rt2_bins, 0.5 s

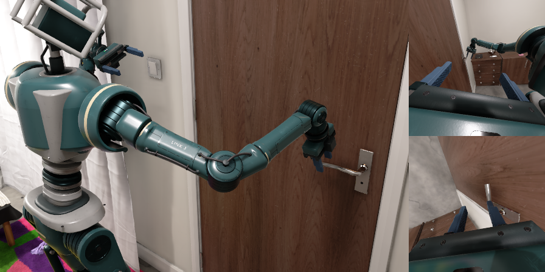R 515 -595 1063, 45 -2 -89, 89 1 45, 45. L 340 78 1305, 8 -99 -10, -94 -4 -34, 110. Camera -547 -1076 1666, 67 61 -41, 66 -75 -3

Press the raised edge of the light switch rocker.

0 77 139 137 128 129 127 150 128 128 128 128 128 128 0
